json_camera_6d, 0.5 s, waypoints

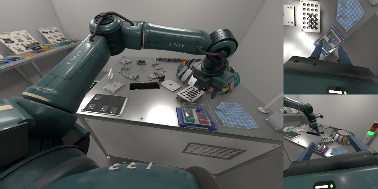R 443 76 95, -20 -58 79, 90 -43 -9, 110. L 279 -11 405, 36 57 74, 47 58 -67, 50. Base. Head 29 40. Camera 444, 0 -76 -64
{"right": {"position": [0.443, 0.076, 0.095], "rotation": [-0.394, -0.694, -0.603, 0.898, -0.432, -0.089], "gripper": 0.110}, "left": {"position": [0.279, -0.011, 0.405], "rotation": [0.808, -0.586, 0.059, 0.468, 0.579, -0.668], "gripper": 0.050}, "base": [0.000, 0.000, 0.000], "head": [0.505, 0.700]}

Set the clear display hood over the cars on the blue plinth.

{"done": true}
